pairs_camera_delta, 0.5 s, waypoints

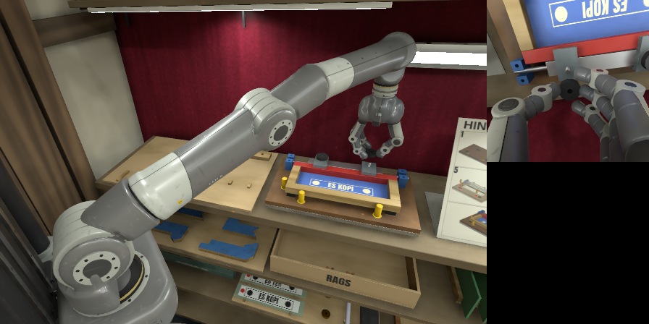R 388 -38 872, 8 83 56, -85 -23 46, 28, tips 0 -23 175, 30 17 176, 0 28 179, -30 18 176. Camera 582, -5 -84 -54

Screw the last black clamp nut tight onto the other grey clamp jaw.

position x=-4 y=+12 z=-12 rotation rx=-0.7 ry=-0.5 rz=+0.9 grip=-15 thumb thumb_x=+0 thumb_y=+8 thumb_z=-2 index index_x=+0 index_y=+0 index_z=+0 middle middle_x=+0 middle_y=-14 middle_z=-4 ring ring_x=+0 ring_y=+0 ring_z=+0
